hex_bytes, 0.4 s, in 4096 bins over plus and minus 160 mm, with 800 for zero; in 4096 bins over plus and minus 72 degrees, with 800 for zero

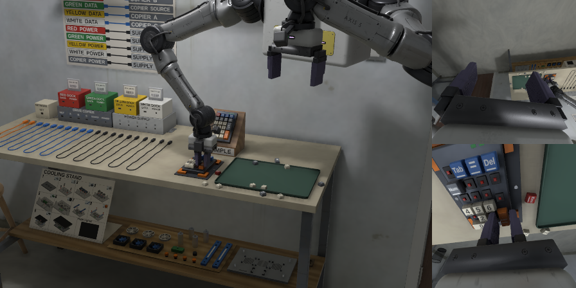R -42 751 1810, 0 100 0, 94 0 -35, 23. L 175 263 1125, 0 100 0, -79 0 62, 94. Base. Camera 800, 0 35 94, 100 -1 0

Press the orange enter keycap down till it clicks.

8038C67AD800800800C2A800800800800800800000800800800
